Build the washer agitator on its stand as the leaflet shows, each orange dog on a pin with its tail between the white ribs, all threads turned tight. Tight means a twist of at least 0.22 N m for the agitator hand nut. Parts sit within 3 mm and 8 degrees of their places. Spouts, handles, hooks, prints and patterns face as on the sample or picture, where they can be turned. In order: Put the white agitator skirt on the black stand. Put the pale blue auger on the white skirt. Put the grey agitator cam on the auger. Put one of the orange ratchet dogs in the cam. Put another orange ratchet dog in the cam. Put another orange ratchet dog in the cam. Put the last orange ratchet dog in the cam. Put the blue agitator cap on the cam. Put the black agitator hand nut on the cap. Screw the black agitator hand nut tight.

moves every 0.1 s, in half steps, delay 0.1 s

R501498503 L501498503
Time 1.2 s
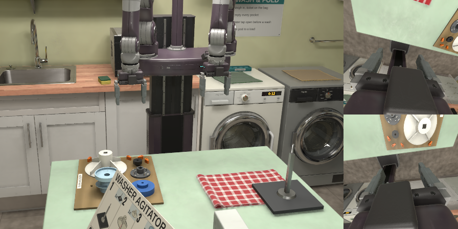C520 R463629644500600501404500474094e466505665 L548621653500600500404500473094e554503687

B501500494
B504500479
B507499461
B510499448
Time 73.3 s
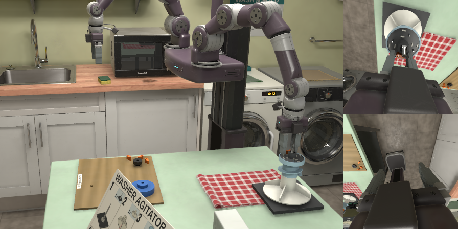C520 R417604721500600500468500595094e467503741 L606649577500600500402500478034e581535610

hold
hold
L500486500
L501472503
L501446503
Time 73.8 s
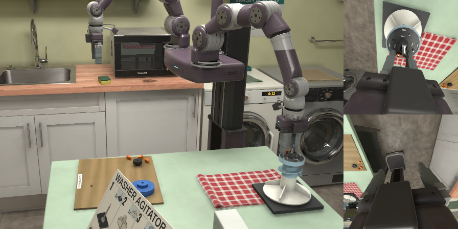C520 R418604721500600500468500595094e467503741 L606648576500600500402500478034e581533611

L494428506502498501500
L471426515502494501500
L444440528500492500500
L417470540500492500500
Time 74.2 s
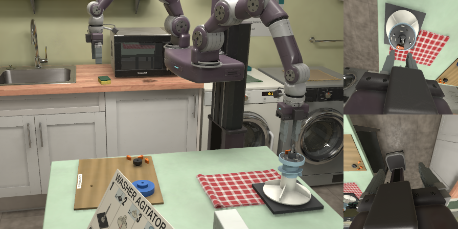C520 R418604721500600500468500595094e467503741 L604636577500600500403500477034e578525614

L403496547502492501500
L397516550502492501500
L397524550501492503500
L397530550501492503500
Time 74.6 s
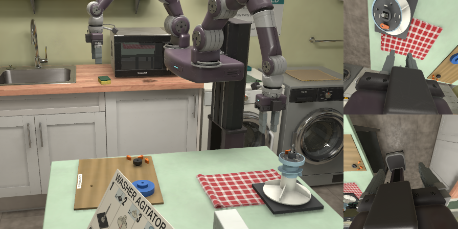C520 R417604721500600500468500595094e467503741 L585634586501600500404501471034e568516617

L399532549500490500500
L398534551500490500500
L399534549501492503500
L401534550501492503500
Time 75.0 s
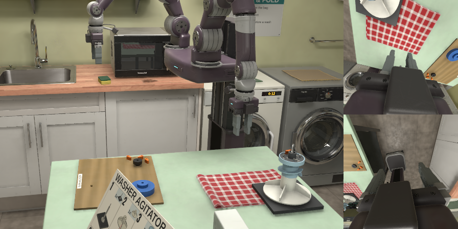C520 R417604721500600500468499595094e467503741 L562641597501600500407501464034e555517614

L398534551499492502500
L399534549500492500500
L399532549500492500500e411530490
L399532547499492502500e403532492
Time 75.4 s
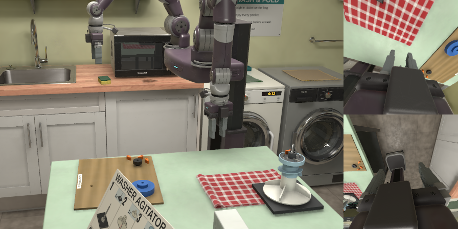C520 R417604721500600500468499595094e467503741 L542649607501600500409501458034e538522610

L399532549501492503500
L400534552501492503500
L399534549501492503500
L399532549501490503500
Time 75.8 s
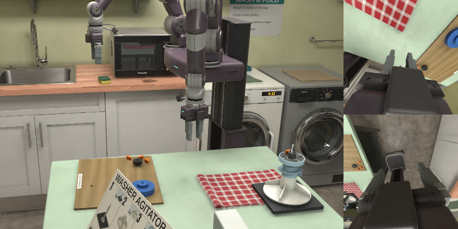C520 R417604721500600500468499595094e467503741 L523655615501600500411501454034e521527611

L401532550501492503500
L401534550500492504500
L402534549500492504500
L398534551501492503500
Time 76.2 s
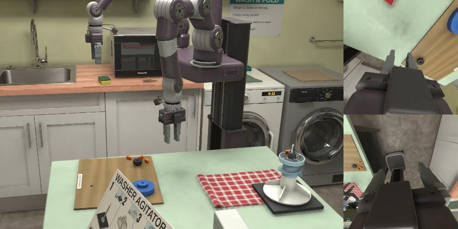C520 R417604721500600500468500595094e467503741 L500663626501600500415501447034e493536623

L401532550501492503500
L406532546501492503500
L416532541501492503500
L439538532
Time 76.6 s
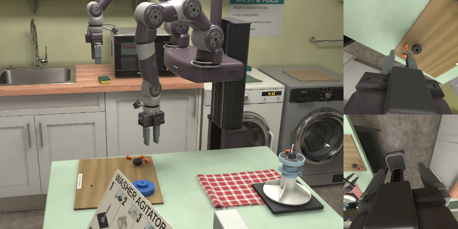C520 R417604721500600500468500595094e467503741 L483669635501600500418500443034e481541634

L460542522502496501500
L482536510
L493524503
L499510502
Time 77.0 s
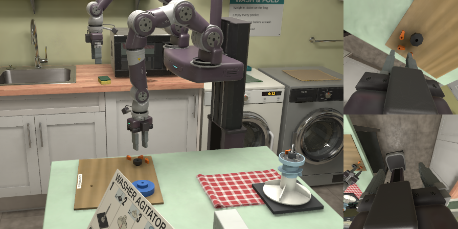C520 R417604721500600500468500595094e468503741 L473677639501600500420501440034e475549640

hold
hold
hold
hold
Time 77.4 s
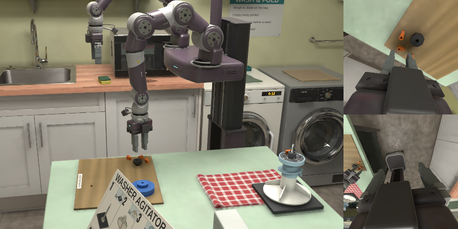C520 R417604721500600500468500595094e467503741 L473678639500600500420501440034e475551640

hold
L504500498
hold
hold
hold
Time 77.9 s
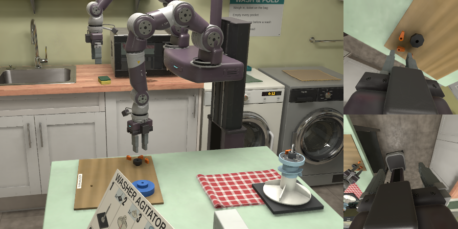C520 R417604721500600500468500595094e467503741 L473678639500600501420501440034e475551640

L502508501
L503518499499500502500
L504530500
L504534500
L502530501
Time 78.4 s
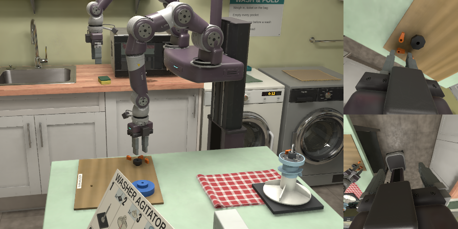C520 R417604721500600500468500595094e467503741 L474683639500600500420500440034e474557639

L502518501
L502508501
hold
hold
